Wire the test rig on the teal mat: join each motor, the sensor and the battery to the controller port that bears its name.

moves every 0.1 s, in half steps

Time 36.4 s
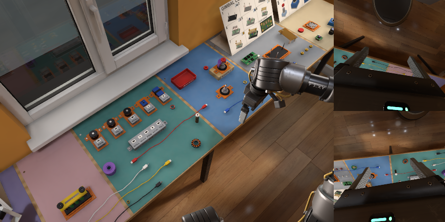C556 R566701382500600500431500428110e616633343 L509701273500600500430500428110e468628222

hold
R500496500 L500496500
R500488500e500488500 L500488500e500488500
R500476500e501476502 L500476500e500476500
R500462500e501462502 L502464499e498462501
R502452499e499454498 L502454499e500454500
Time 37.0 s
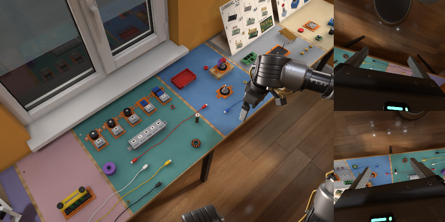C556 R566697382500600500431500428110e616629343 L509697273500600500430500428110e468624222

R500442500e496448495 L500442500e505448496
R500444500e496448495 L499442498e505450496
R499450498e499452498 L499450498e502454499
R499456498e500454500 L500456500e500454500
R500454500e500454500 L500456500e500454500
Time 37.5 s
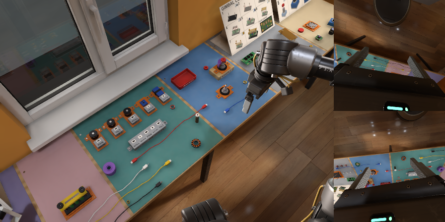C556 R566684382500600500431500428110e616617343 L509684273500600500430500428110e469612221

R500454500e500454500 L500454500e500454500
R500452500e500454500 L500452500e500454500
R499452498e500454500 L500452500e500454500
R500454500e500454500 L500454500e500454500
R500456500e500454500 L500456500e500454500
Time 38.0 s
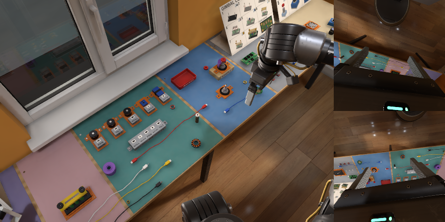C556 R566672382500600500431500428110e616605342 L509672273500600500430500428110e469600221

R500456500e501454502 L500456500e498454501
R502452499e500454500 L500452500e500454500
R502454499e500456500 L500454500e500456500
R499456498e500456500 L502456499e500456500
R499458498e501456502 L500460497e498456501
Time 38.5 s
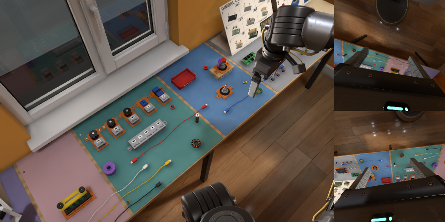C556 R566661382500600500431500428110e616594342 L509661273500600500430500428110e469589221

R500464500e504458505 L499464498e495458504
R500474500e505468506 L498474501e494466505
R500486500e504482505 L500484500e495480504
hold
L500498500
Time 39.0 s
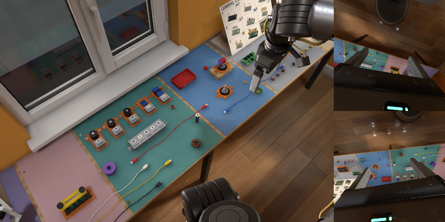C556 R566656382500600500431500428110e617587344 L509656273500600500430500428110e468582222

hold
hold
hold
B500500499
B501500493
B504500482
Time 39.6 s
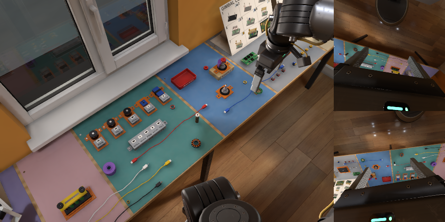C556 R568655382500600500430500429110e617587343 L509655273500600500429500429110e468582222

B506500470
R503500503 B508500459
L503500503 B510500449
R506500501 B512499440
B513499433
